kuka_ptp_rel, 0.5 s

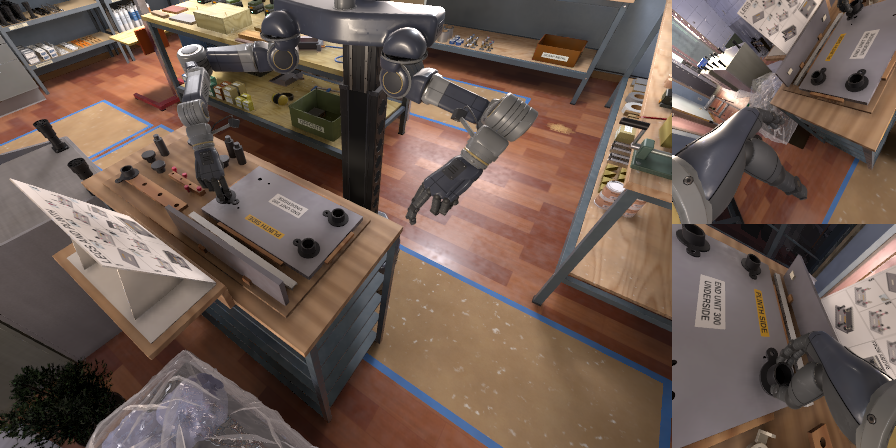R joints 55 87 -95 94 93 -49 -11, 525 -172 939, 0 0 -100, 69 73 0, 31, tips 15 23 124, 24 68 125, 5 70 125, -10 43 56, -22 41 51. L joints 81 81 -58 80 99 -91 -39, 449 440 1068, 0 0 -100, -79 62 0, 96, tips 15 12 123, 23 -106 124, 6 -106 125, -10 -40 66, -22 -39 60. Torso joints 563. Base. Camera 1001 509 1605, -57 -34 -75, -48 88 -4

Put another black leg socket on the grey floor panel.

R: PTP_REL {A1 -0.23, A2 -1.72, A3 -2.84, A4 0.13, A5 -3.17, A6 2.76, A7 2.16}
R: GRIP(16.4)
